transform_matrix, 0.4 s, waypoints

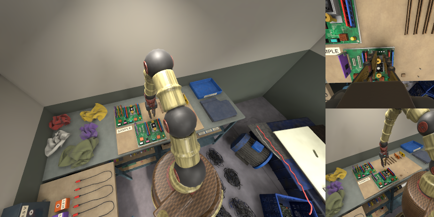R 553 -153 128, 0 1 -100, -36 -93 -1, 19. Base. Camera 37 144 1044, 46 -37 -81, -63 -78 0
matrix: 0.935 -0.356 0.004 0.553 -0.356 -0.935 0.010 -0.153 0.000 -0.011 -1.000 0.128; gripper: 0.019
base: 0.000 0.000 0.000

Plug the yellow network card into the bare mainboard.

matrix: 0.934 -0.356 0.003 0.546 -0.356 -0.934 0.001 -0.310 0.003 -0.002 -1.000 0.127
